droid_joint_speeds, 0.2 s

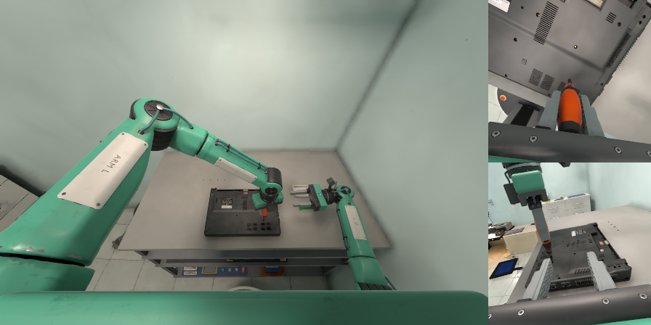R joints 10 18 6 79 -81 99 -90, 525 -229 118, -1 99 -12, 100 1 0, 50. L joints 94 -3 -124 94 92 -55 -68, 464 -91 121, 0 0 -100, 29 -96 0, 26. Torso joints 767. Base. Head 0 46. Camera 135 -2 759, 69 0 -72, 0 -100 0

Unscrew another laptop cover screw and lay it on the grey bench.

[0.00, 0.00, 0.00, 0.00, 0.00, 0.00, 0.00, 0.55, 0.00, -0.01, -0.01, 0.00, 0.00, 0.01, 2.27, 1.00, 0.001, 0.000, 0.000, 0.00, 0.00, 0.00]
